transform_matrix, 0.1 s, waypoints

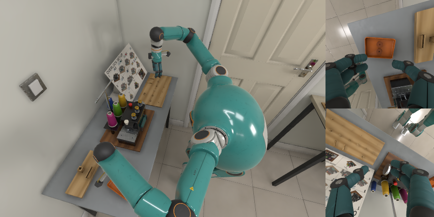R 449 -178 305, 0 0 -100, -58 81 0, 50, tips 0 -34 145, 12 33 146, -12 33 146. L 422 433 170, 1 1 -100, 98 -21 0, 50, tips 0 34 131, 12 -33 132, -12 -33 132. Base. Camera 179 618 918, 17 -64 -75, -95 -30 4
right matrix: -0.814 -0.580 0.002 0.449 -0.580 0.814 0.001 -0.178 -0.002 0.000 -1.000 0.305; gripper: 0.050; thumb: 0.000 -0.034 0.145; index: 0.012 0.033 0.146; middle: -0.012 0.033 0.146
left matrix: 0.215 0.977 0.006 0.422 0.977 -0.215 0.006 0.433 0.007 0.004 -1.000 0.170; gripper: 0.050; thumb: 0.000 0.034 0.131; index: 0.012 -0.033 0.132; middle: -0.012 -0.033 0.132
base: 0.000 0.000 0.000

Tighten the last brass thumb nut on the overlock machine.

right matrix: -0.171 -0.985 0.001 0.438 -0.985 0.171 0.003 -0.215 -0.003 -0.001 -1.000 0.303
left matrix: 0.214 0.977 0.008 0.422 0.977 -0.214 0.012 0.433 0.013 0.006 -1.000 0.169; gripper: 0.049; index: 0.012 -0.033 0.131; middle: -0.012 -0.032 0.131
